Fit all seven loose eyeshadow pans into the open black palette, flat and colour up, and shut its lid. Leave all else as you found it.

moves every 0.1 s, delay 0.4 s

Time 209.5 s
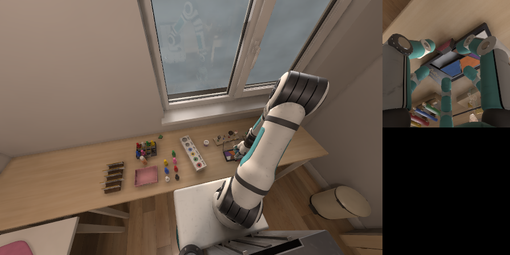C551 R590707353500600500481500598058t500461647i535489647m522529647r479529647l465489647e570551318

R500506499
R500512499
R500516499
R500517499
R500516498
R500514498
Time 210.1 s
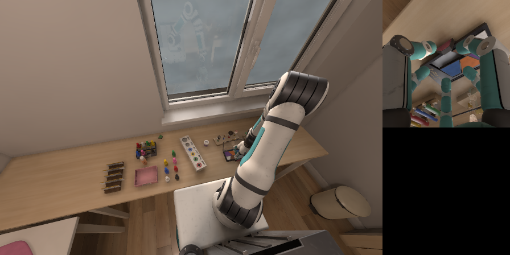C551 R590708353500600500481500598058t500463647i535488647m521530647r478530646l465489647e570552319

R500511499
R500507499
R500503499
hold
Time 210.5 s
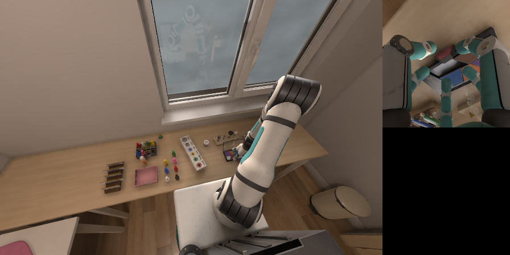C551 R590715353499600500481500598058t500463647i535488647m521530647r478530646l465489647e573557323

hold
Rt500502500i498501500m499498500r501499500l502501500
Rt500505500i495502500m497495500r503496500l505502500
Rt500505500i495502500
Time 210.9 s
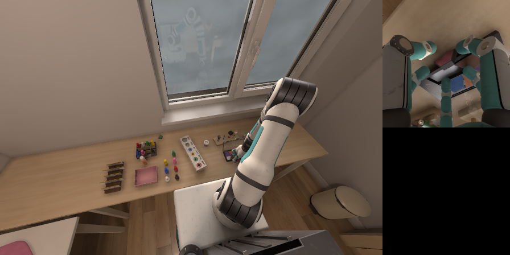C551 R590719353500600500481500598058t500463647i535488647m521530647r478530646l465489647e574559325

Rt500505500i495502500m497495500r503496500l505501500
Rt500505500i495502500m497495500r503496500l505501500
Rt500505500i495502500m496495500r503496500l505501500
Rt500505500i494502500m496495500r503496500l505502500
Rt500505500i494502500m496495500r503496500l505502500
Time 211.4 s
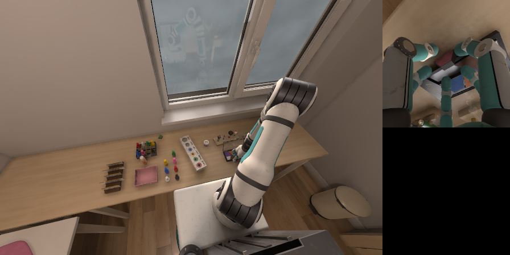C551 R590719353500600500481500598049t500468647i531490647m519526647r481527646l469490647e574559325

Rt500505500i494502500m496495500r503496500l505502500
Rt500505500i494502500m496495500r503496500l505502500
Rt500505500i494502500m496495500r503496500l505502500
Rt500505500i494502499m496495499r503496500l505502500
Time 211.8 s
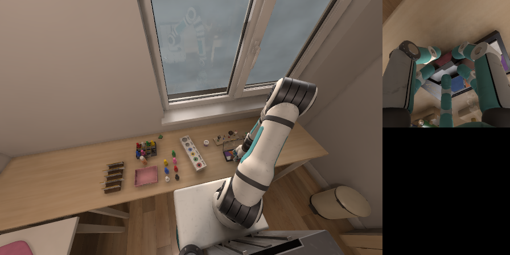C551 R590719353500600500481500598037t500474647i525492647m515521647r484522647l474492647e574559325

Rt500505500i494502499m496495499r503496500l506502500
Rt500505500i499500500m496495500r503496500l501500500
Rt500506500i499500499m500499500r503496500l501500499
Rt500506500r503496500
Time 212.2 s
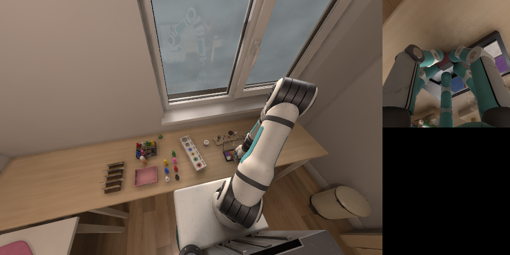C551 R590719353500600500481500598025t500480647i519494647m511515647r487518647l480494647e574559325

Rt500506500r503495500
Rt500506499r503495499
Rt500503498i494502497m497495497r502496497l505502497
Rt500503497i493502497m495493496r503495496l507502497
